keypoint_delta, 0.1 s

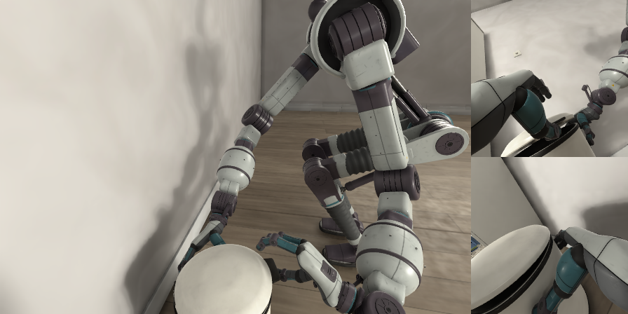R -86 635 532, 34 50 -80, -92 0 -39, 119, tips 21 -27 144, 30 146 143, 6 140 149. L 78 511 476, -81 37 46, 32 93 -18, 72, tips 22 -11 153, 30 -103 155, 6 -103 154. Camera 923, -1 42 91, 100 3 0

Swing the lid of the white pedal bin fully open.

R500500499t501502501i500498501m500498501 L496462500493493496497500492t499497500i500500500m500500500
